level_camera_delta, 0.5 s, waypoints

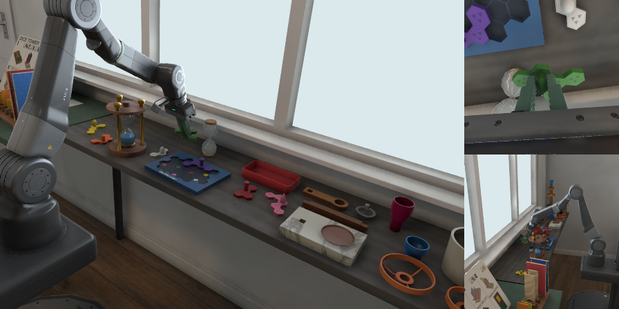R -125 506 1240, 22 94 26, -76 0 66, 16. Base. Camera 604, 4 43 90, 100 -9 0

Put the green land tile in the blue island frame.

R493511384500524500484 B500500500
